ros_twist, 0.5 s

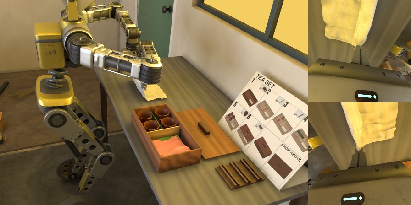R 351 -133 92, 0 0 -100, 100 4 0, 2. L 342 70 91, 0 1 -100, -100 -5 0, 2. Base. Camera -58 -1337 803, 31 79 -53, 94 -32 7

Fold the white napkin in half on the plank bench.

right_twist: {linear: {x: -0.083, y: -0.004, z: -0.057}, angular: {x: 0.00, y: 0.00, z: 0.00}}
right_gripper: {position: 0.000}
left_twist: {linear: {x: -0.083, y: -0.004, z: -0.056}, angular: {x: 0.00, y: 0.00, z: 0.00}}
left_gripper: {position: 0.004}
cmd_vel: {linear: {x: 0.000, y: 0.000}, angular: {z: 0.000}}
